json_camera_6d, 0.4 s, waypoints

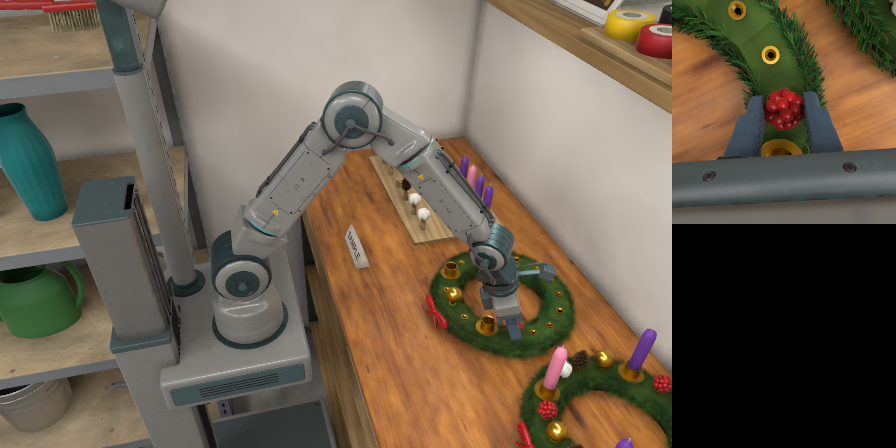R 368 212 1096, 36 76 54, -11 61 -78, 31. Base. Camera 909, -2 -79 -61
{"arm": {"position": [0.368, 0.212, 1.096], "rotation": [0.925, -0.225, -0.306, -0.111, 0.611, -0.784], "gripper": 0.031}, "base": [0.000, 0.000, 0.000]}

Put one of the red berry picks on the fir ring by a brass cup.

{"arm": {"position": [0.368, 0.214, 1.097], "rotation": [0.925, -0.225, -0.306, -0.111, 0.610, -0.784], "gripper": 0.046}, "base": [0.000, 0.000, 0.001]}
